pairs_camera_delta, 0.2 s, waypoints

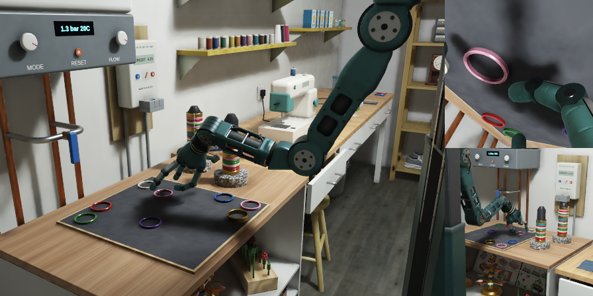R -139 123 1218, -44 85 29, 11 38 -92, 94, tips 0 -81 152, -2 -1 144, -73 42 153. Base. Camera 523, 0 -96 -30

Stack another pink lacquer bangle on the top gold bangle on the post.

position x=-8 y=+7 z=+1 rotation rx=+0.0 ry=+0.0 rz=+0.4 grip=+1 thumb thumb_x=+0 thumb_y=+0 thumb_z=+0 index index_x=+0 index_y=+1 index_z=+0 middle middle_x=+0 middle_y=+0 middle_z=+0 | base forward=+0 left=+0 turn_left=+0.0
